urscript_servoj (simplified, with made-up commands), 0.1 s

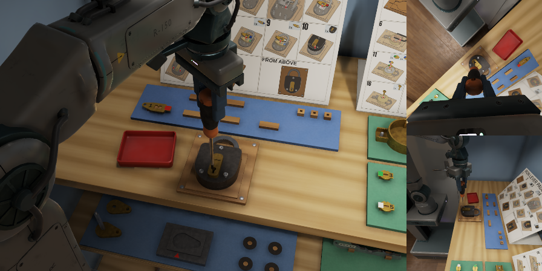R joints -3 -6 -20 104 -2 82 21, 394 -114 1079, 0 0 -100, 60 80 0, 31. Torso joints 384. Camera -93 -257 1584, 63 21 -75, 25 -97 -6
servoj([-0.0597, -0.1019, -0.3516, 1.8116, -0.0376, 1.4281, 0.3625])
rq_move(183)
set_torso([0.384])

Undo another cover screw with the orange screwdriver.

servoj([-0.0223, -0.1087, -0.3091, 1.8195, -0.0340, 1.4286, 0.8736])
rq_move(255)
